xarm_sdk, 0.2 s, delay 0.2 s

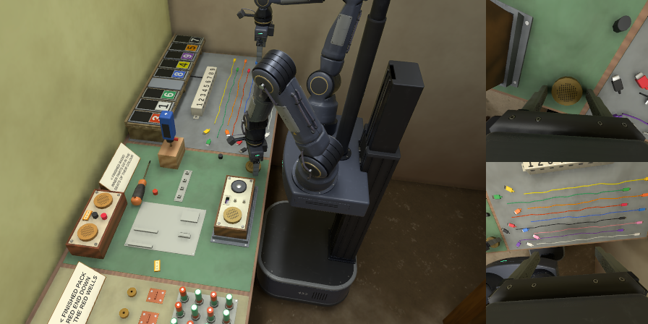R 323 -307 1092, 0 0 -100, 0 -100 0, 110. L 286 84 839, 0 0 -100, 32 -95 0, 76. Base. Camera 177 1069 1890, 10 -68 -72, -99 -17 2
right.set_servo_cartesian([322.8, -307.1, 1092.3, -179.9, 0.1, 0.0])
right.set_gripper_position(850)
left.set_servo_cartesian([286.4, 83.6, 839.1, -180.0, 0.2, 18.6])
left.set_gripper_position(591)
base.move(0.0, 0.0, 0.0)

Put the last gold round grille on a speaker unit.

right.set_servo_cartesian([322.9, -307.2, 1092.2, -179.9, 0.2, 0.0])
left.set_servo_cartesian([287.0, 83.3, 836.6, -180.1, 0.1, 18.5])
base.move(-0.2, 0.1, 0.0)
